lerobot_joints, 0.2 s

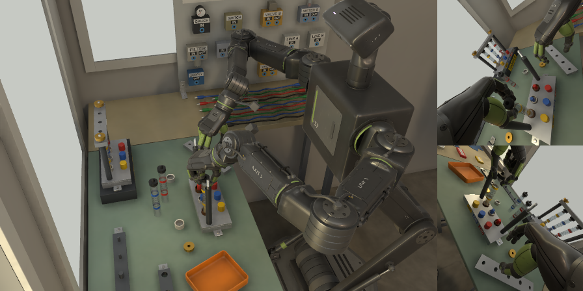R joints 86 64 -89 137 -122 62 -129, 392 -153 99, 3 2 -100, 87 50 4, 51, tips 14 14 124, 24 79 125, 7 80 126, -10 41 66, -21 39 59. L joints 98 41 -92 114 77 -56 32, 463 44 154, 3 -3 -100, -68 73 -4, 14, tips 15 -32 124, 24 -61 125, 6 -61 125, -10 -41 58, -21 -41 52. Torso joints 365. Base. Camera 625 874 959, -18 -76 -63, -97 24 0
{"right_j1.pos": 86.2, "right_j2.pos": 64.0, "right_j3.pos": -88.8, "right_j4.pos": 137.1, "right_j5.pos": -122.1, "right_j6.pos": 62.2, "right_j7.pos": -129.1, "right_grip.pos": 53, "right_thumb_x.pos": 14.5, "right_thumb_y.pos": 13.9, "right_thumb_z.pos": 124.3, "right_index_x.pos": 24.0, "right_index_y.pos": 79.2, "right_index_z.pos": 125.4, "right_middle_x.pos": 6.6, "right_middle_y.pos": 79.5, "right_middle_z.pos": 125.6, "right_ring_x.pos": -9.7, "right_ring_y.pos": 40.5, "right_ring_z.pos": 66.4, "right_little_x.pos": -21.3, "right_little_y.pos": 39.1, "right_little_z.pos": 59.3, "left_j1.pos": 98.1, "left_j2.pos": 40.7, "left_j3.pos": -91.7, "left_j4.pos": 113.8, "left_j5.pos": 77.3, "left_j6.pos": -56.1, "left_j7.pos": 31.9, "left_grip.pos": 15, "left_thumb_x.pos": 15.2, "left_thumb_y.pos": -32.0, "left_thumb_z.pos": 123.5, "left_index_x.pos": 23.5, "left_index_y.pos": -60.9, "left_index_z.pos": 125.1, "left_middle_x.pos": 6.2, "left_middle_y.pos": -61.0, "left_middle_z.pos": 125.0, "left_ring_x.pos": -9.6, "left_ring_y.pos": -40.8, "left_ring_z.pos": 57.7, "left_little_x.pos": -21.4, "left_little_y.pos": -40.6, "left_little_z.pos": 52.4, "t1.pos": 365.2, "forward.pos": 0.0, "left.pos": 0.0, "turn_left.pos": 0.0}

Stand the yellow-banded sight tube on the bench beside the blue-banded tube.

{"right_j1.pos": 86.2, "right_j2.pos": 64.0, "right_j3.pos": -88.8, "right_j4.pos": 137.1, "right_j5.pos": -122.1, "right_j6.pos": 62.2, "right_j7.pos": -129.1, "right_grip.pos": 53, "right_thumb_x.pos": 14.6, "right_thumb_y.pos": 13.3, "right_thumb_z.pos": 124.5, "right_index_x.pos": 24.1, "right_index_y.pos": 79.4, "right_index_z.pos": 125.4, "right_middle_x.pos": 6.6, "right_middle_y.pos": 79.4, "right_middle_z.pos": 125.6, "right_ring_x.pos": -9.7, "right_ring_y.pos": 40.5, "right_ring_z.pos": 66.4, "right_little_x.pos": -21.1, "right_little_y.pos": 39.2, "right_little_z.pos": 59.4, "left_j1.pos": 99.8, "left_j2.pos": 40.5, "left_j3.pos": -90.3, "left_j4.pos": 113.2, "left_j5.pos": 80.0, "left_j6.pos": -57.8, "left_j7.pos": 31.0, "left_grip.pos": 1, "left_thumb_x.pos": 16.3, "left_thumb_y.pos": -44.4, "left_thumb_z.pos": 119.3, "left_index_x.pos": 23.1, "left_index_y.pos": -54.6, "left_index_z.pos": 122.6, "left_middle_x.pos": 6.0, "left_middle_y.pos": -54.5, "left_middle_z.pos": 121.6, "left_ring_x.pos": -10.6, "left_ring_y.pos": -41.8, "left_ring_z.pos": 56.7, "left_little_x.pos": -21.1, "left_little_y.pos": -40.7, "left_little_z.pos": 52.1, "t1.pos": 365.2, "forward.pos": 0.0, "left.pos": 0.0, "turn_left.pos": 0.0}
